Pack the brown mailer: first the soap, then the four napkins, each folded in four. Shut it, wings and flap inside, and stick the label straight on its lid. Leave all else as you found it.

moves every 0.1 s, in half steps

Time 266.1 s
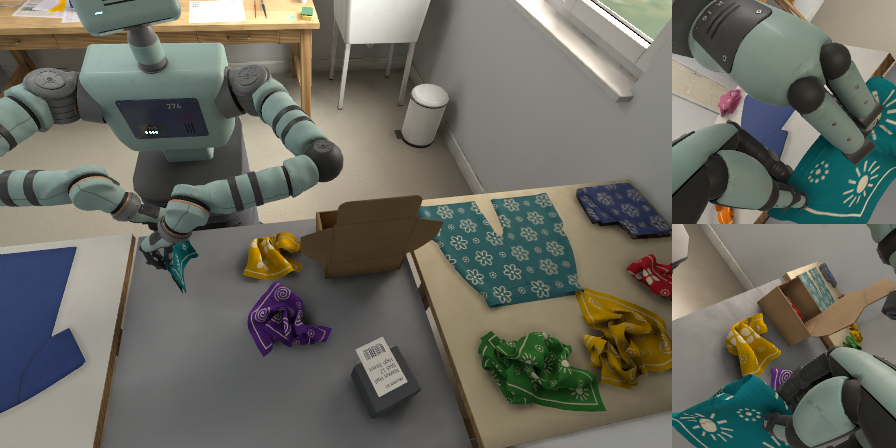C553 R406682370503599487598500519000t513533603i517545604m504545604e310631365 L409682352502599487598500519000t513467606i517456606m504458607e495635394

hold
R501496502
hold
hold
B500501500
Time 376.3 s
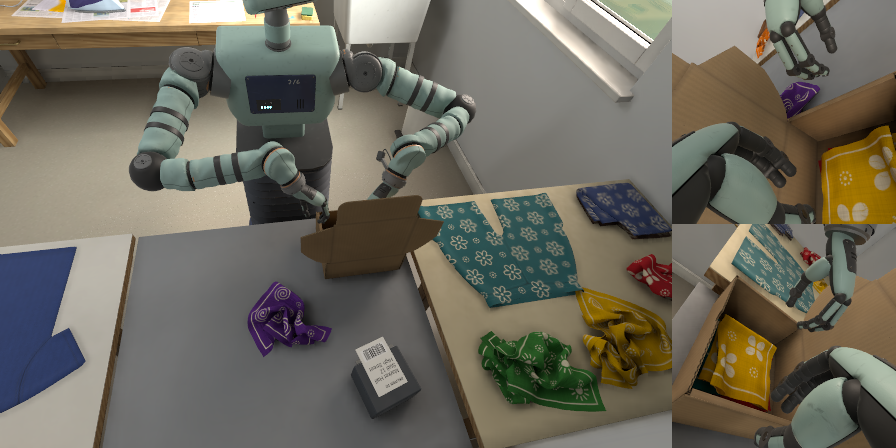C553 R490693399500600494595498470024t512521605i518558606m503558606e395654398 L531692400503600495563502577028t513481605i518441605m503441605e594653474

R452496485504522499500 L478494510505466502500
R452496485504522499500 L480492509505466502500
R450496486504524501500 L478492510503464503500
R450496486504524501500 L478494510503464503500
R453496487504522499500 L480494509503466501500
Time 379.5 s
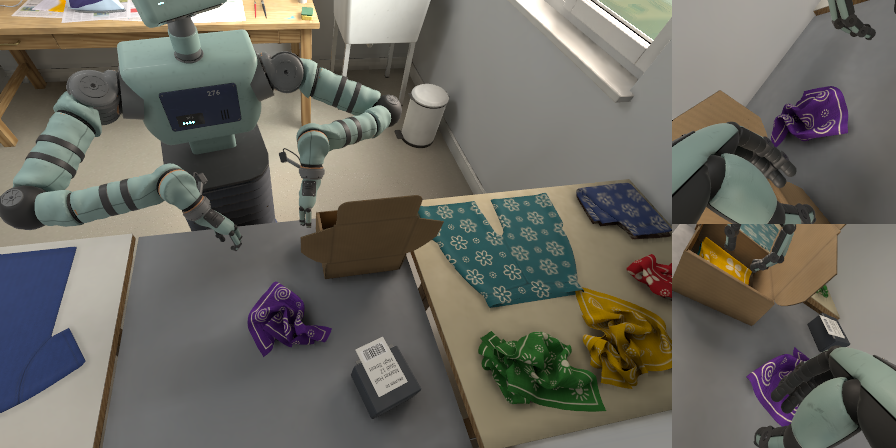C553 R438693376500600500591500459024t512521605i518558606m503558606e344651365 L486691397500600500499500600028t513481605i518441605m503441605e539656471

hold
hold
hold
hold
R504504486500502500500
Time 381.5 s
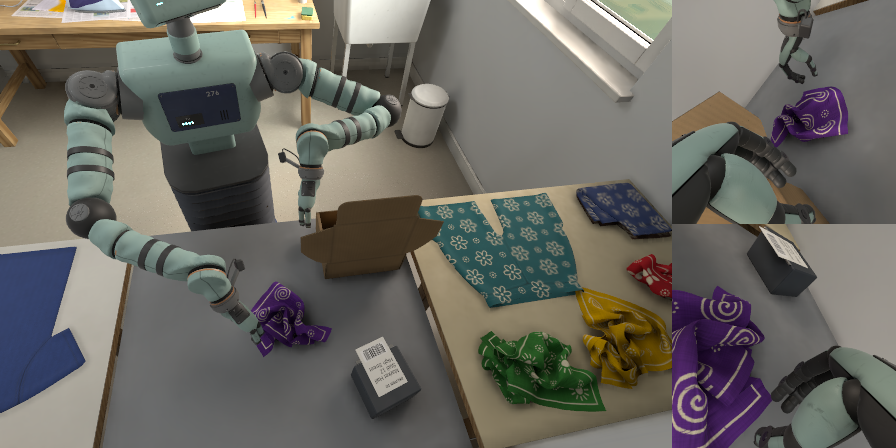C553 R456717326500600500574500433024t512521605i518558606m503558606e370662368 L485690396500600500499500600028t513481605i518441605m503441605e539655471

hold
hold
R504500501t500498500i500501500m500502500
R509506497500502500500i500502500
R511514494
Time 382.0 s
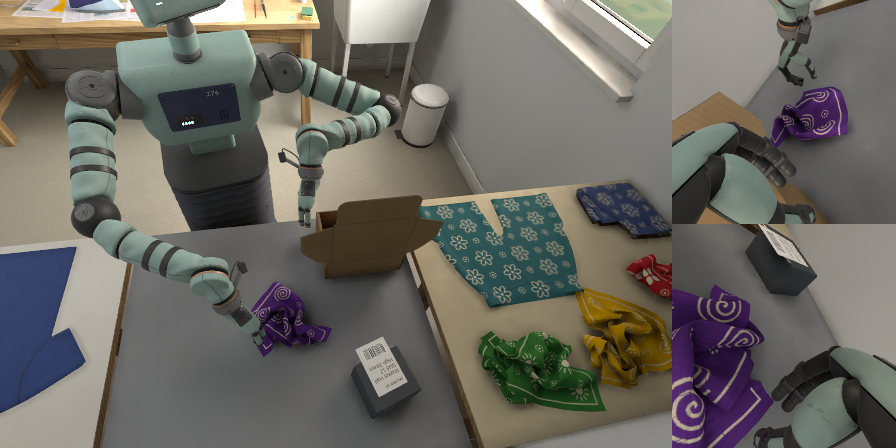C553 R458718326500600500573500432027t512519605i518559606m503559606e372663369 L485690396500600500499500600028t513481605i518441605m503441605e539655471

R513518493500502500500
R513520493
R511522496
R508524497
R504524499
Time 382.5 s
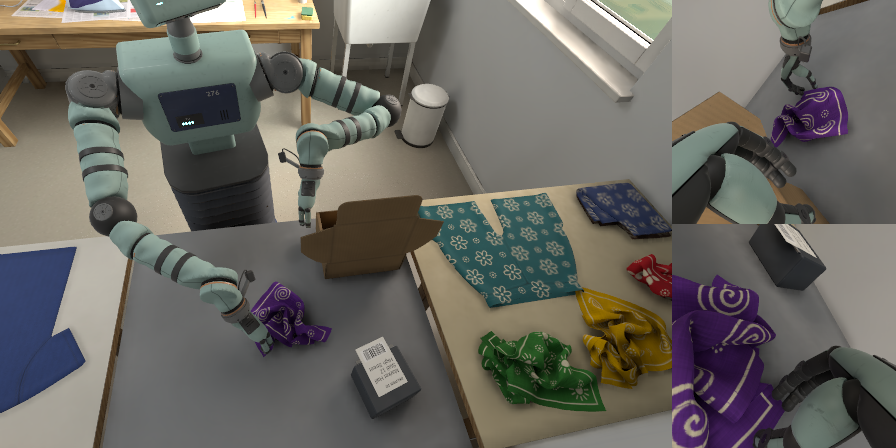C553 R462725324500600500573500432028t512519605i518560606m503560606e379665372 L485690396500600500499500600028t513481605i518441605m503441605e539655471

R500518500
R498512501
R499506503
R497502503500502500500
Rt501500500m501501500
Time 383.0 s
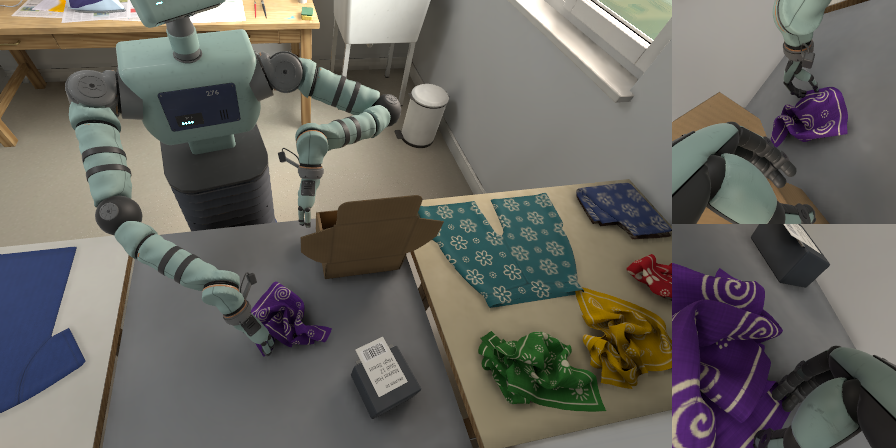C553 R462728324500600500572500431028t512519605i518560606m503560605e381666373 L485690397500600500499500600028t513481605i518441605m503441605e539655471

hold
Rt501504500i500496500m500497500
Rt501506500i500494500m500495500
hold
Rt501506500i500494500m500495500
Rt501503499i500498499m500499499
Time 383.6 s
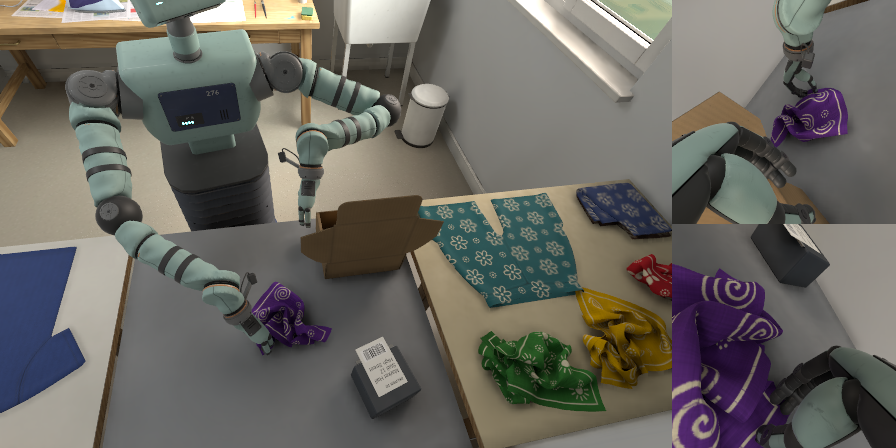C553 R462728324500600500572500431019t512523605i518554606m504555605e381666373 L485690397500600500499500600028t513481605i518441605m503441605e539656471

Rt501507498i500495499m500497499
Rt501510497i500493498m500496499
hold
hold
hold
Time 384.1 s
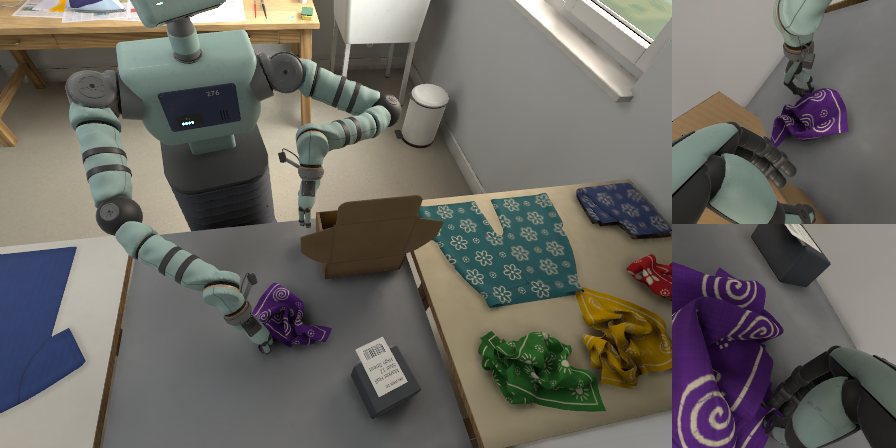C553 R462728324500600500572500431002t513534602i518547604m504550604e381666373 L485690396500600500499500600028t513481605i518441605m503441605e539656471

Rt500502500
Ri500499500
Rm500499500
R496498501t500502500i500498500
R496496501
Rt500503499i500497499m500499500
Rt500502499
Rt500501500i500499500
Rt500499500
hold
Rt500499501i499500500m500500501
Rt500498501i500501500
Rm500501501
R495498504
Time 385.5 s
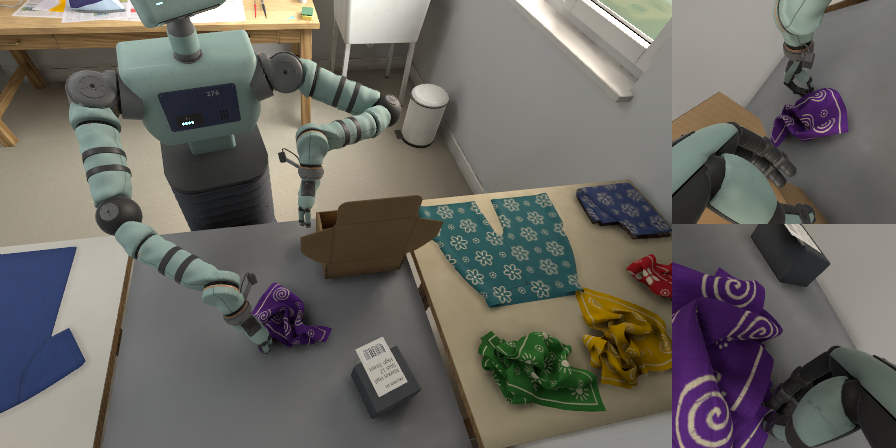C553 R462728324500600500572500431003t513532603i518547604m504548605e381666373 L485690396500600500499500600028t513481605i518441605m503441605e539655471

Rt500498500
R496498501i500501501
Rt500498501
Rt500502500i500499500m500499500
Rt500507498i499496498m500498499
Rt501508497i499495498
Rm500498499
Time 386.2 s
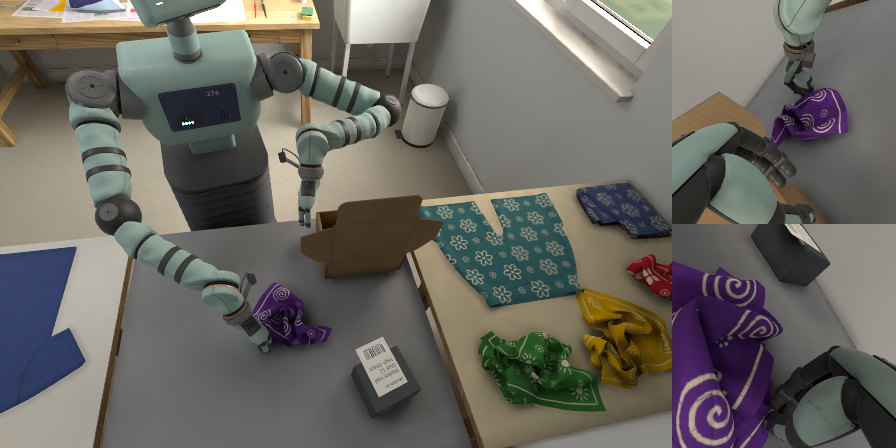C553 R462728324500600500572500431000t513534603i517546604m504547604e381666373 L485690396500600500499500600028t513481605i518441605m503441605e539656471

hold
hold
R496490499
R492484496
R487478494
R485476493500502500500
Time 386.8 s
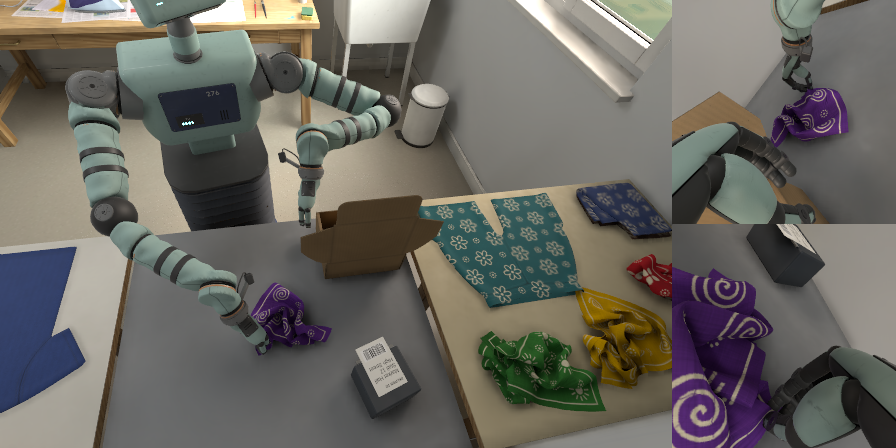C553 R460725322500600500572500431000t513534603i517546604m504547604e379665372 L485690396500600500499500600028t513481605i518441605m503441605e539655471

R482478490500506500500
R481480488499508498500
R478484485500510500500
R475486483500510500500
R473488484500510500500
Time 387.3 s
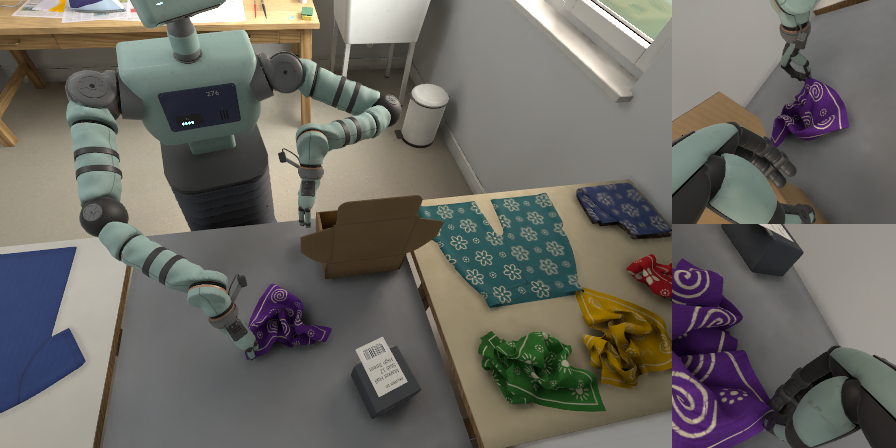C553 R455721318500600500566500425000t513534603i517546604m504547604e375664370 L485690396500600500499500600028t513481605i518441605m503441605e539655471

R471490483500510500500e487490494
R476492485500508500500
R482494490
R488496496500502500500
hold
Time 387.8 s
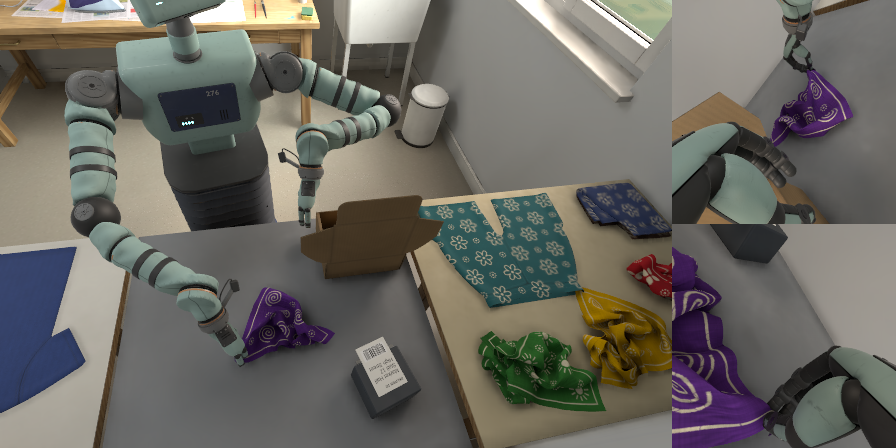C553 R450721315500600500562500422000t513534603i517546604m504547604e372662369 L485690396500600500499500600028t513481605i518441605m503441605e539655471

hold
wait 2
R490498497500504500500 L489496498
R480498490500508500500 L478498493500498500500
R469498483500512500500 L470498487
R460498478499514498500 L462500483500498500500
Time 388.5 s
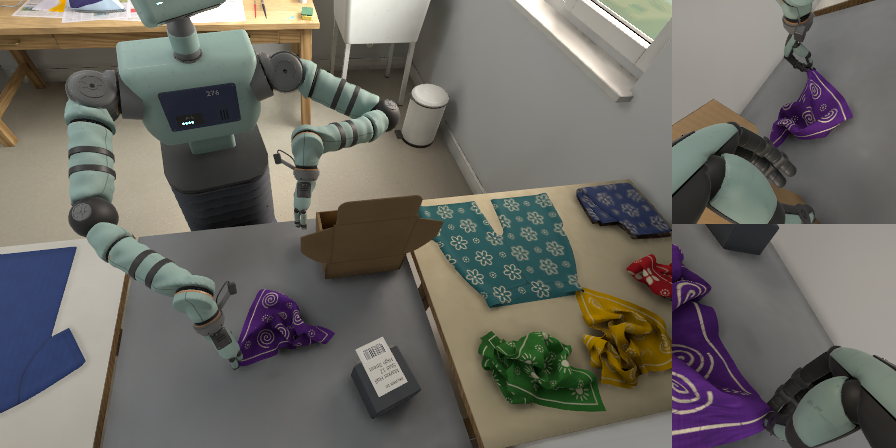C553 R447721312500600500558500418000t513534603i517546604m504547604e370662368 L482691395500600500498500600028t513481605i518441605m503441605e538657466

R458498477499516498500 L460500482500496500500
R459498478500516500500 L460502482
R460496482500516500500 L462502482500496500500
R461496486500516500500 L462504482
R461498490500516500500 L464504481498498501500
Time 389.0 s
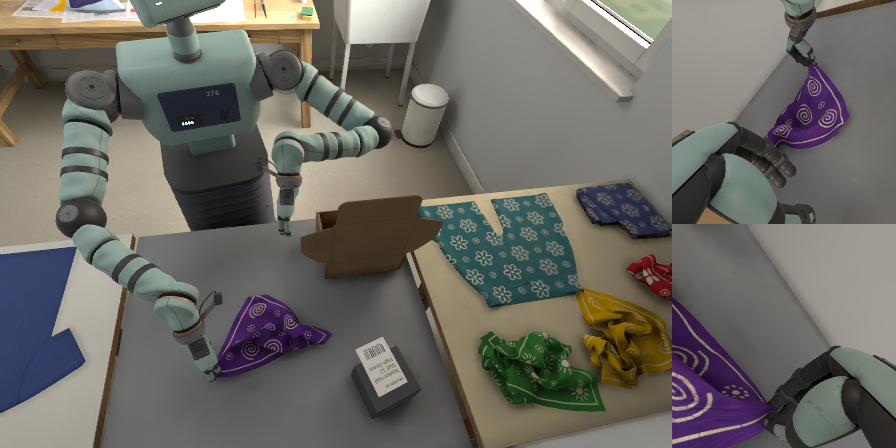C553 R436721306500600500545500411000t513534603i517546604m504547604e364663368 L472692389500600501495500600028t513481605i518441605m503441605e532662453

R460498495500514500500 L466504480498496501500
R460498495500512500500 L467506480500496500500
R463498496500512500500 L469508479500496500500
R463498498501510502500e478496497 L469510479
R463498498500510500500e478494497 L469512477500498500500
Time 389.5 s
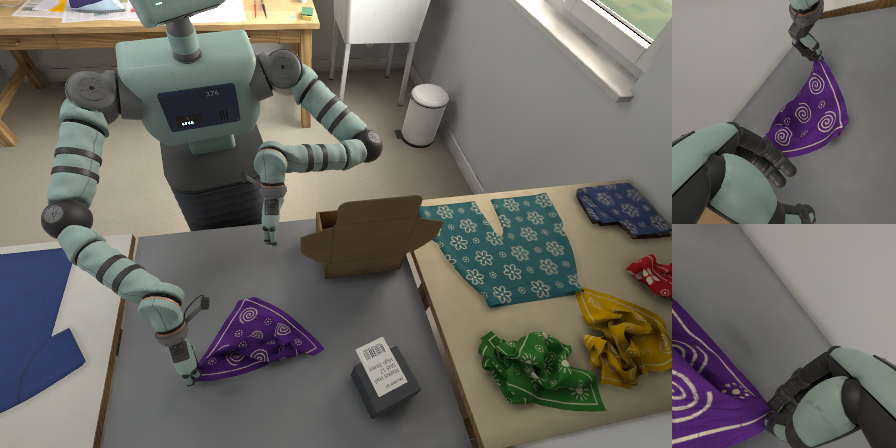C553 R426721304500600500534500406000t513534603i517546604m504547604e357663367 L463695383500600500492500600028t513481605i518441605m503441605e525666442

R465498497500510500500 L471514476500496500500
R465496497500510500500 L471514476
R466496499500510500500 L472516476497496499500
R466498501500510500500 L474518473
R466500501501510502500 L474520473498496501500
